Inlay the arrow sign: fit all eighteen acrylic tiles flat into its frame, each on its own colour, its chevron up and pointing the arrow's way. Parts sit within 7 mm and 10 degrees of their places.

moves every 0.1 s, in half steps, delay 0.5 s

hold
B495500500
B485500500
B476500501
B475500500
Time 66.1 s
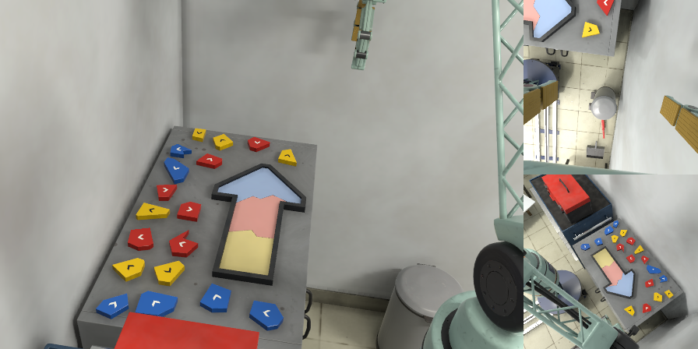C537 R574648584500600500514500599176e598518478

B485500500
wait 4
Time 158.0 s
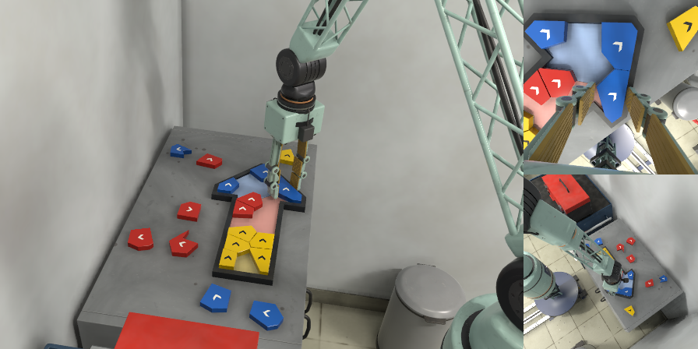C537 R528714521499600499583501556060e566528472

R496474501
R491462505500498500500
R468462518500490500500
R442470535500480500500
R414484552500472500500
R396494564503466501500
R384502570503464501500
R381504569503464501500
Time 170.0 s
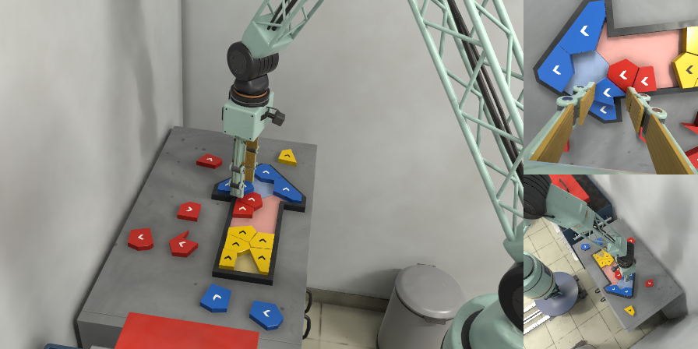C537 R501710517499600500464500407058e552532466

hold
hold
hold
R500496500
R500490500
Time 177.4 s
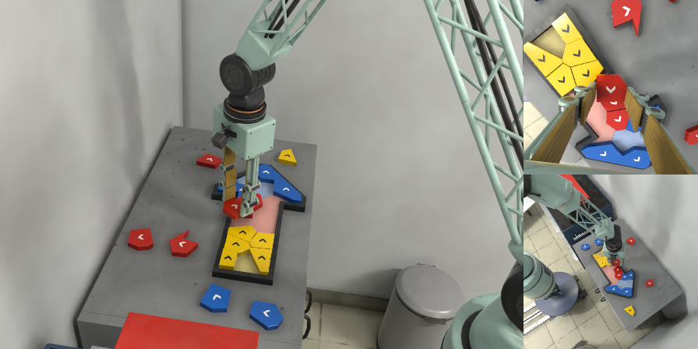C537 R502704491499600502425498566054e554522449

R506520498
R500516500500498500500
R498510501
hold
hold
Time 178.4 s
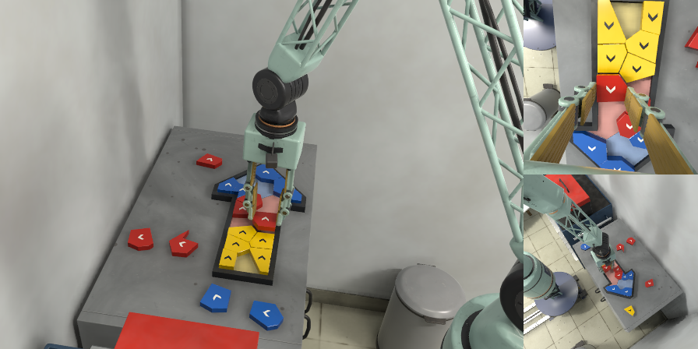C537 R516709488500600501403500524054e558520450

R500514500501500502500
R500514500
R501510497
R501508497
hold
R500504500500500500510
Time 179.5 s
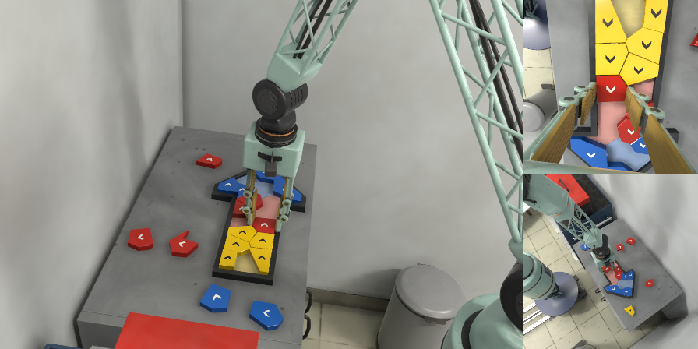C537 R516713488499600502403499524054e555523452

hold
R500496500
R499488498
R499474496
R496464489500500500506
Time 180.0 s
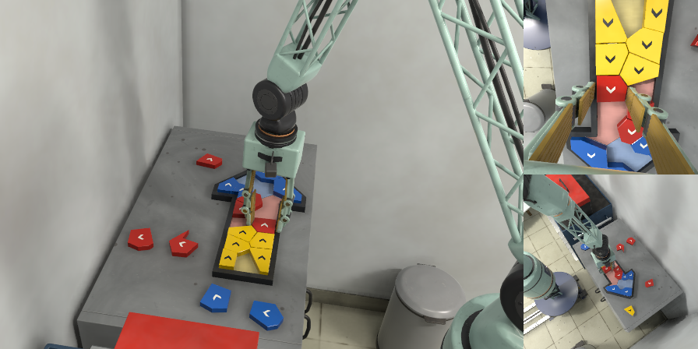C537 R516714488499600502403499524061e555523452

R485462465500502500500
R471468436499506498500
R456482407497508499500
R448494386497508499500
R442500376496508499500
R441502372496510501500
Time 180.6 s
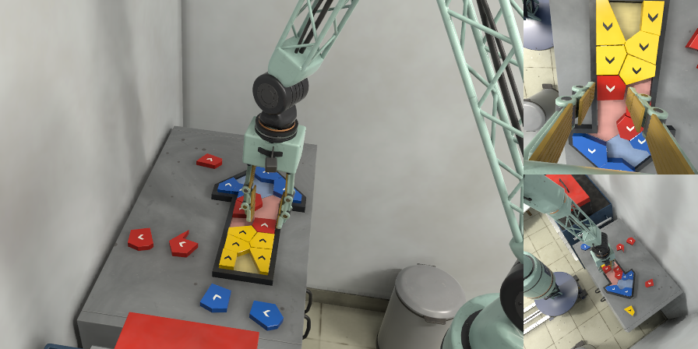C537 R515708486499600502403499525061e559519446

R444508375494510502500
R448516380494508502500
R458522406494506502500
R471524434492504502500
R485520467
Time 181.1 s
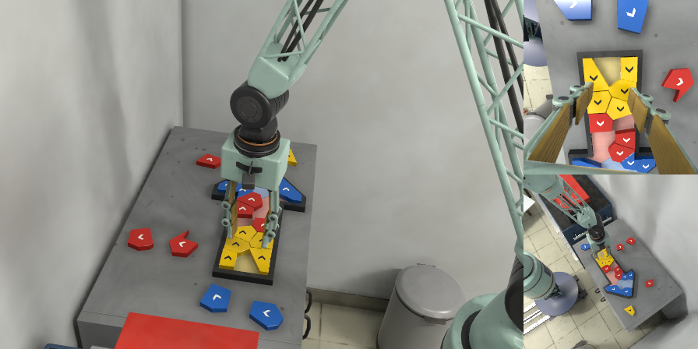C537 R502704459501600503405500532067e551516428

R494512489
hold
R500502500
R500500500498502501500
R500500500
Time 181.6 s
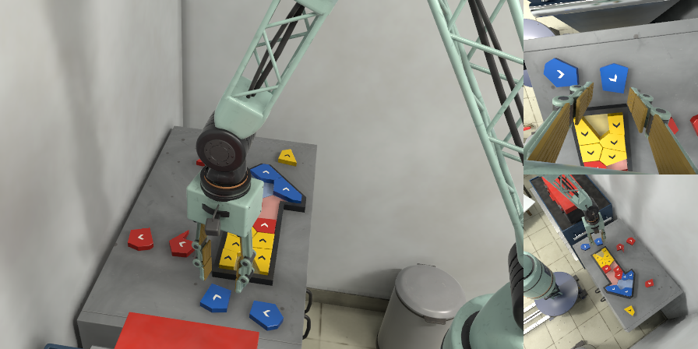C537 R492708435501600503407500538066e542519417

hold
R500502500
R500506500
R500512500
R498524501
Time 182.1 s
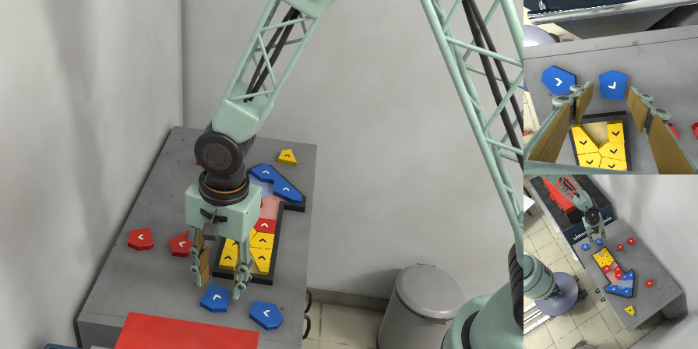C537 R491710434500600500408500539067e541520418

R498532501
R498528501
R500516500
hold
hold
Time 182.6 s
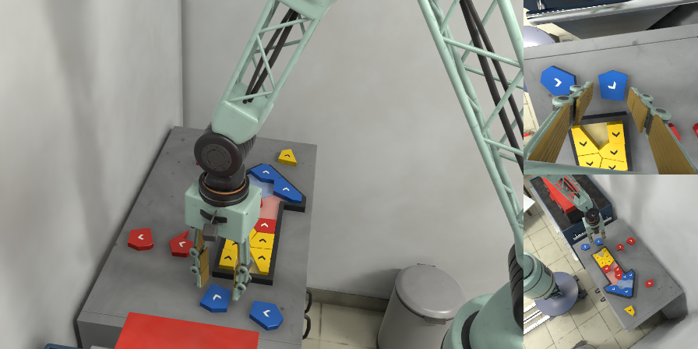C537 R491712434500600500408500538066e539521419

hold
R500500500500500500479
hold
hold
hold
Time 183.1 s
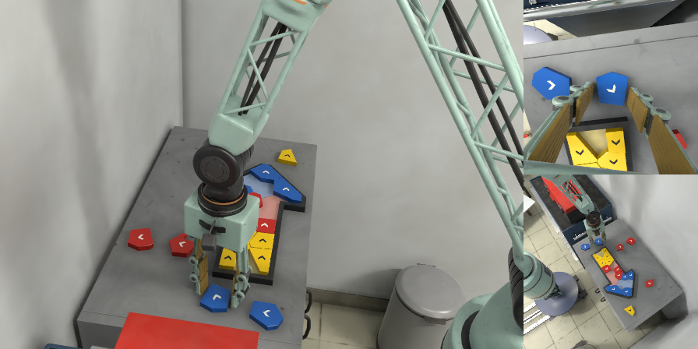C537 R491717434500600500408500539067e536524420

hold
hold
R500500500500500500492
hold
hold
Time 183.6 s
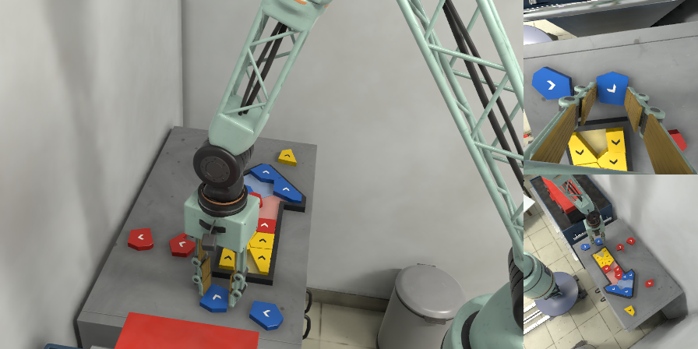C537 R491717434500600500408500539053e536524420

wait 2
R500494500
R500484500
R500466500
R501450504500502500500
R505448523500504500500
R507458548500506500500
R511476581500510500500
R516490604499514498500
R519500620501516497500
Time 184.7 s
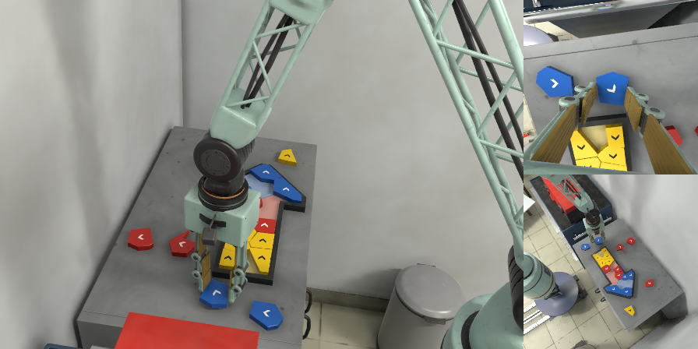C537 R491712434500600500408500539053e539522419

R518502624504516499500
R520500624506516498500
R521500626506516500500
R521502626506516500500
R521502626506516498500
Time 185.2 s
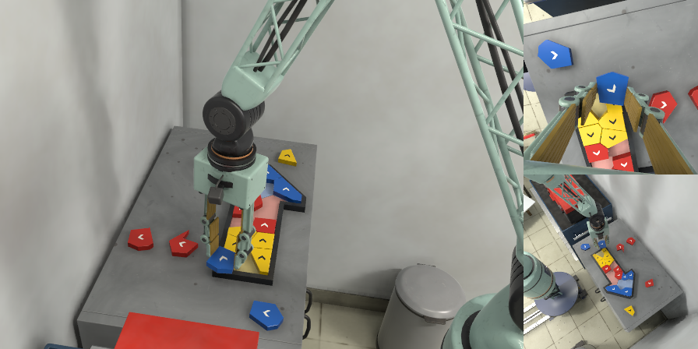C537 R494704452500600498412501547053e548517426

R519500626506516498500
R519500626506516498500
R519502626506516498500
R521502626506516498500
R519502620506516498500
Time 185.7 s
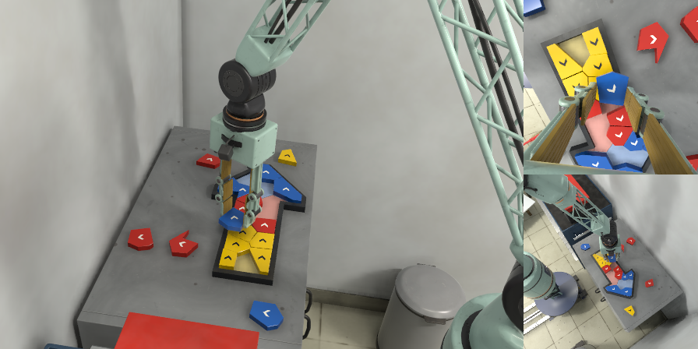C537 R499704485499600498419501559053e552521445

R516502606506514500500
R511508576506510500500
R507514548506506500500
R502518520
R500520506
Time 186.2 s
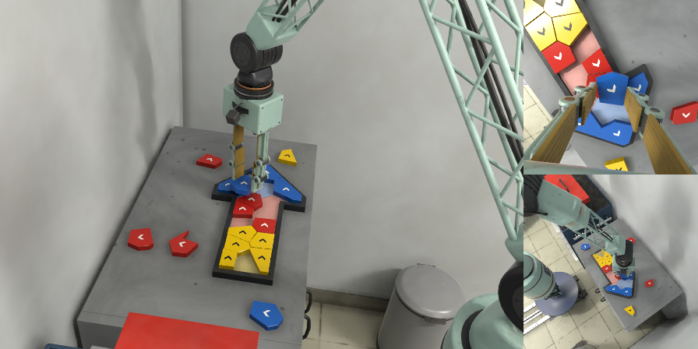C537 R504704518500600498429502570053e556528463

R497514499
R499508498
hold
hold
hold
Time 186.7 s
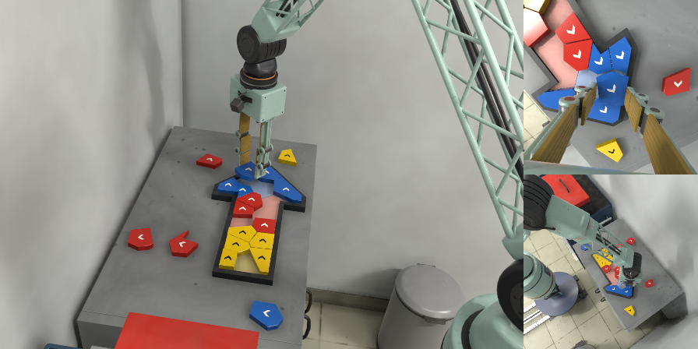C537 R506708533500600500434500575053e557534473

R500502500497500499500
R498508501
R498512501497502499500
R500516500
R500516500
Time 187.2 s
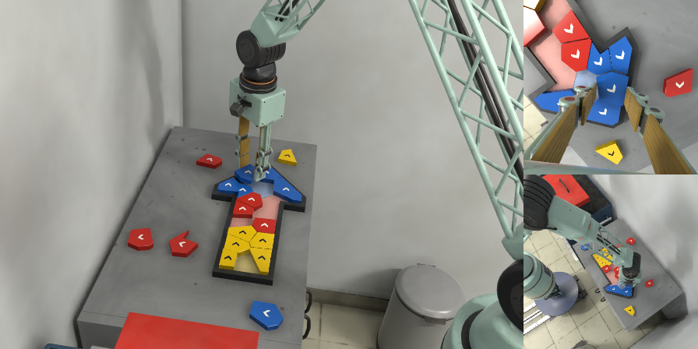C537 R506709533500600501434500575053e556534474

R500514500
R500510500
R500506500
R500504500
R500502500500498500510
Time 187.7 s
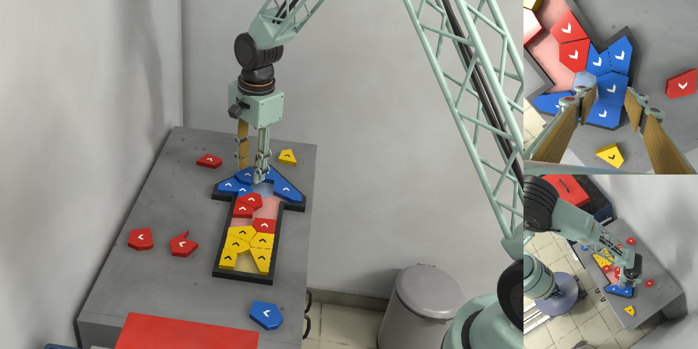C537 R506712533501600499434501575053e554537476

R500502500500498500506
R500502500500500500500
hold
hold
hold
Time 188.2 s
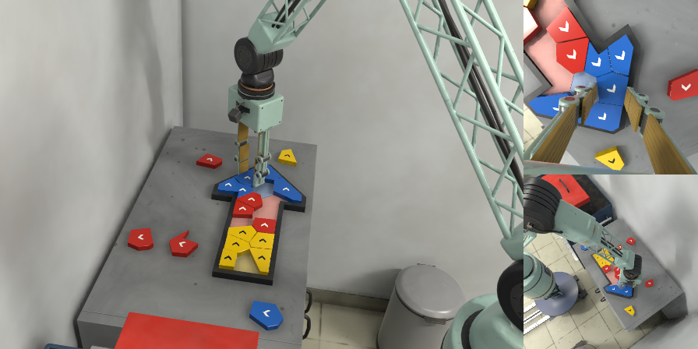C537 R506713533501600499434501575053e554538476

R500494500
R500488500
R498474501
R491464505500498500507
R474462517500496500500
R453470530500494500500
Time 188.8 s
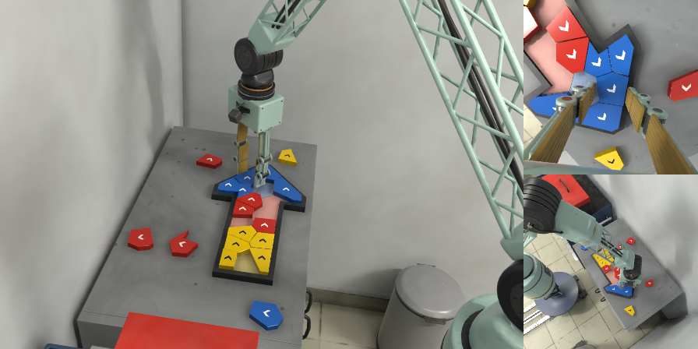C537 R506713533501600499434501575060e554538476

R430484543500490500500
R414496552500486500500
R405510559501486502500
R410518555501486502500
R430524543503488503500
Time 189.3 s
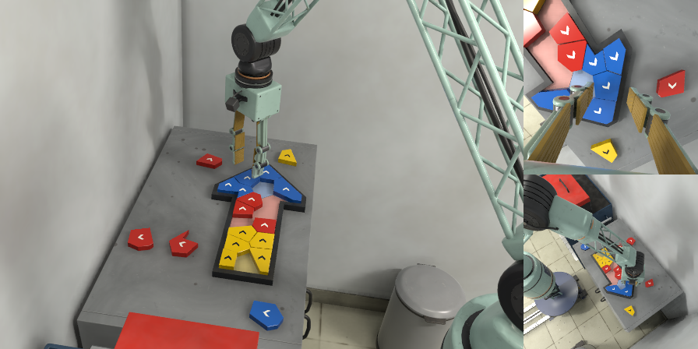C537 R502706535501600500432501574066e555535474

R451526530503492503500
R474520517
R488512508
hold
R500502500
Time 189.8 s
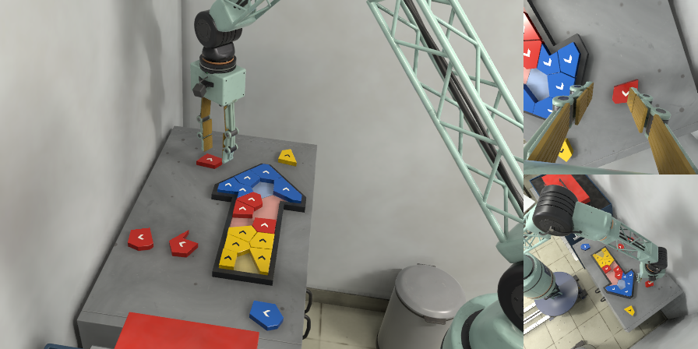C537 R479707549502600499424502565067e542551482

hold
hold
R501504502
R501510502
R501522502
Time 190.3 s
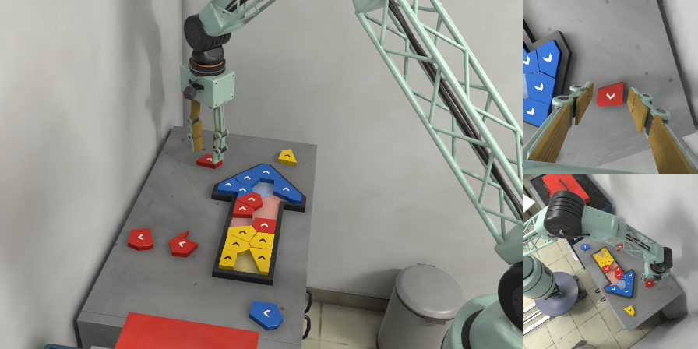C537 R476710551501600500423501563067e539554483

R500528500500502500500
R500526500
R500516500
hold
hold
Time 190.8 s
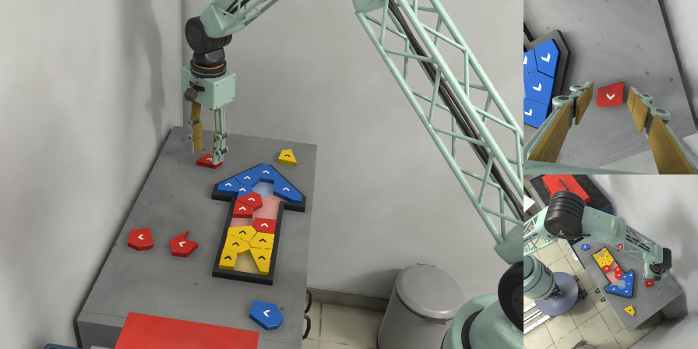C537 R476712552500600500423500564066e539555484

R500500500501500502478
R500500500
hold
hold
hold
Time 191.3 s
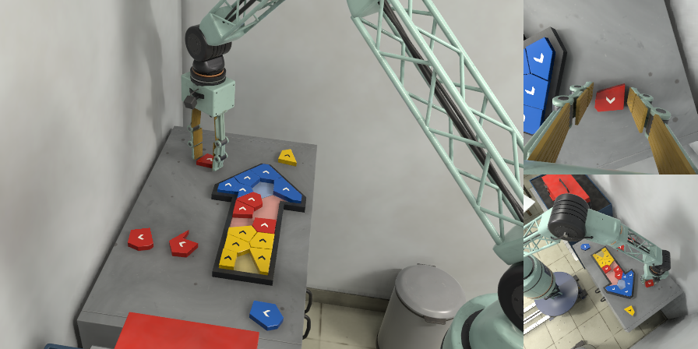C537 R476716552501600500423501564067e538557485

hold
hold
hold
R500494500
R500484500
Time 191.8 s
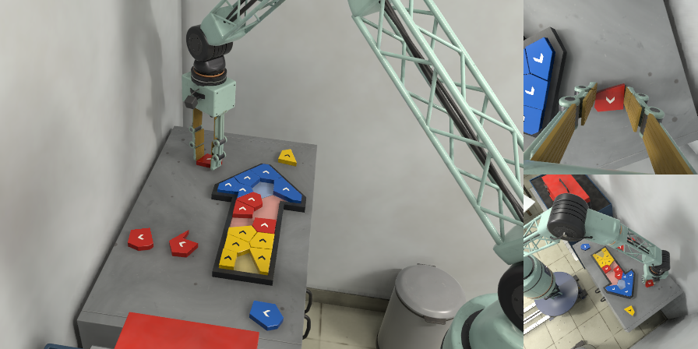C537 R476716552500600500423500564053e538557485

R500464500
R501450496
R508448479499496498500
R516458457499492498500
R528474428499486498500
R535488405499480498500
R541498391499478498500
R544500388497478499500
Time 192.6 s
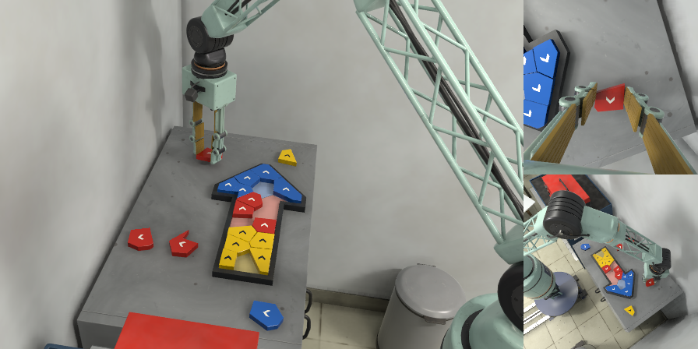C537 R476708551499600500423499564053e541551481

R544500386497478497500
R544498388495476497500
R542498386495476497500
R542500388495478497500
R540500393497478497500
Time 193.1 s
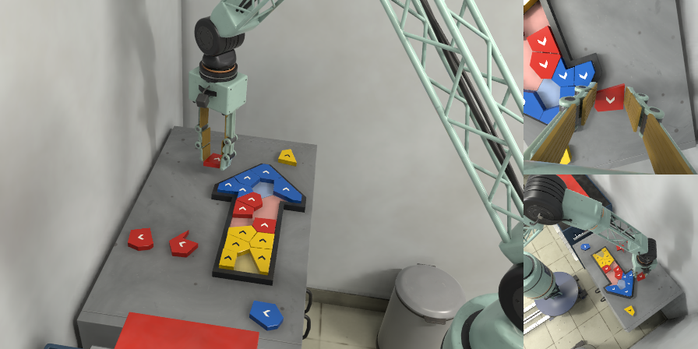C537 R484703529499600502414498551053e547535466

R537502405497480497500
R527506431495486497500
R517512459495492497500
R507518483
R501520496
